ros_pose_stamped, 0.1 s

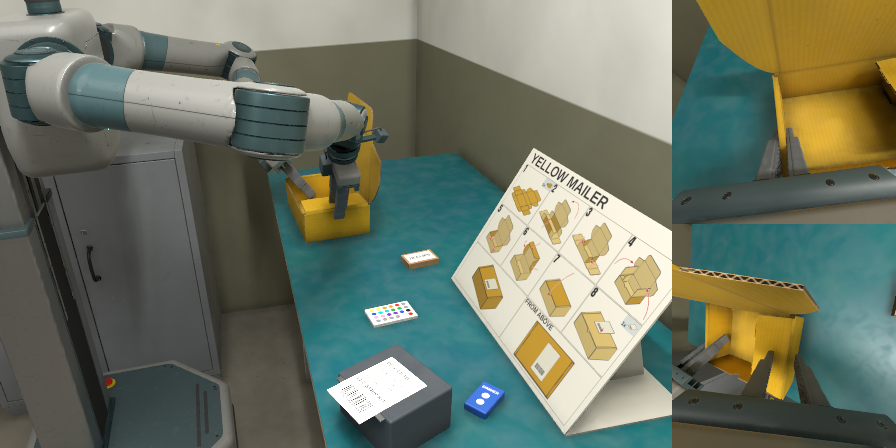R 590 -110 85, -1 44 -90, 1 -90 -44, 38. L 568 126 32, 57 1 -82, 1 -100 0, 10. Base. Camera 333 -1263 612, 19 88 -44, 97 -24 -5
right_pose: {position: {x: 0.5902, y: -0.1102, z: 0.0849}, orientation: {x: -0.974, y: -0.005, z: 0.001, w: 0.228}}
right_gripper: {position: 0.0378}
left_pose: {position: {x: 0.5679, y: 0.1260, z: 0.0317}, orientation: {x: -0.954, y: -0.006, z: -0.301, w: 0.002}}
left_gripper: {position: 0.0097}
base: {forward: 0.0000, left: 0.0000, turn_left: 0.000}

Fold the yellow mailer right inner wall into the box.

right_pose: {position: {x: 0.5876, y: -0.0987, z: 0.0776}, orientation: {x: -0.990, y: -0.007, z: -0.026, w: 0.141}}
right_gripper: {position: 0.0337}
left_pose: {position: {x: 0.5680, y: 0.1252, z: 0.0317}, orientation: {x: -0.954, y: -0.005, z: -0.301, w: 0.000}}
left_gripper: {position: 0.0091}
base: {forward: 0.0000, left: -0.0001, turn_left: 0.000}
